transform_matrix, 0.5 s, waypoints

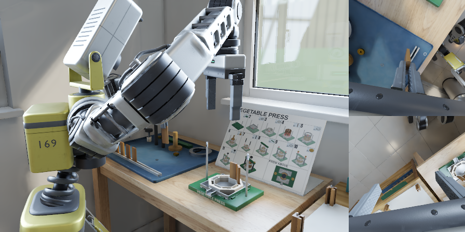R 330 -301 404, 0 0 -100, 0 100 0, 110. L 347 280 222, 4 -2 -100, -78 -63 -2, 7. Base. Camera 42 -881 535, 28 93 -22, 96 -29 -2
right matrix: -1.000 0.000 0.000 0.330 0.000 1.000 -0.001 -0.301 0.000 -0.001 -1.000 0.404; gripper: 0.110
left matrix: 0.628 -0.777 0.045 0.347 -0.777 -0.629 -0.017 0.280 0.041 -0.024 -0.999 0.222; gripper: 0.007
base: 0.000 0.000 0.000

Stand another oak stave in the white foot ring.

right matrix: -1.000 0.000 0.000 0.330 0.000 1.000 0.000 -0.301 0.000 0.000 -1.000 0.404
left matrix: 0.852 -0.513 0.103 0.466 -0.512 -0.858 -0.040 0.147 0.109 -0.019 -0.994 0.286; gripper: 0.000
base: 0.000 0.000 -0.001
